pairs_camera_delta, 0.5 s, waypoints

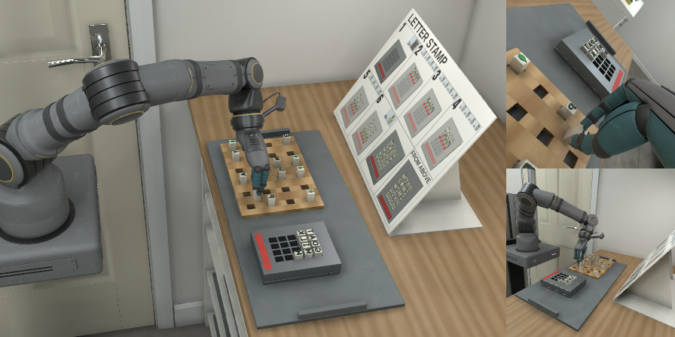R 9 35 1334, -3 78 62, 21 62 -76, 4, tips 13 27 105, 13 50 106, 6 36 62. Base. Camera 913, 3 -78 -63

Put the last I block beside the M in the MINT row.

position x=+2 y=-15 z=-16 grip=-4 thumb thumb_x=+2 thumb_y=+11 thumb_z=-4 index index_x=+2 index_y=-10 index_z=-4 middle middle_x=+0 middle_y=+0 middle_z=-3 | base forward=+0 left=+0 turn_left=+0.0
